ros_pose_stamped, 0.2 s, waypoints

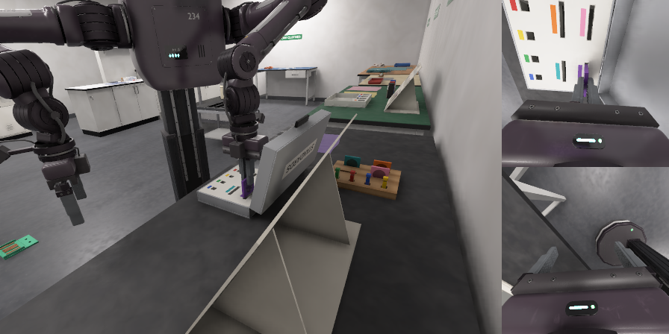R 348 -364 93, 0 0 -100, -100 0 0, 110. L 440 21 84, 0 0 -100, 88 47 1, 6. Base. Camera 959 -244 388, -80 43 -42, 49 87 -5
right_pose: {position: {x: 0.3477, y: -0.3642, z: 0.0931}, orientation: {x: -0.708, y: 0.706, z: -0.001, w: 0.001}}
right_gripper: {position: 0.1100}
left_pose: {position: {x: 0.4399, y: 0.0214, z: 0.0838}, orientation: {x: 0.515, y: 0.857, z: 0.003, w: 0.001}}
left_gripper: {position: 0.0060}
base: {forward: 0.0000, left: 0.0000, turn_left: 0.000}

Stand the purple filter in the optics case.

right_pose: {position: {x: 0.3477, y: -0.3638, z: 0.0933}, orientation: {x: -0.708, y: 0.706, z: -0.001, w: 0.001}}
left_pose: {position: {x: 0.4404, y: 0.0222, z: 0.0795}, orientation: {x: 0.515, y: 0.857, z: 0.003, w: 0.001}}
left_gripper: {position: 0.0000}
base: {forward: 0.0000, left: -0.0002, turn_left: 0.000}
